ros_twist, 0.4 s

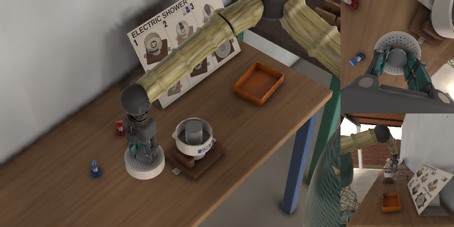R 651 252 116, 0 0 -100, -97 -22 0, 45. Camera -161 826 1388, 51 -43 -75, -69 -72 -5

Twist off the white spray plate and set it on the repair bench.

twist: {linear: {x: 0.007, y: 0.017, z: -0.114}, angular: {x: 0.00, y: -0.01, z: -1.20}}
gripper: {position: 0.035}
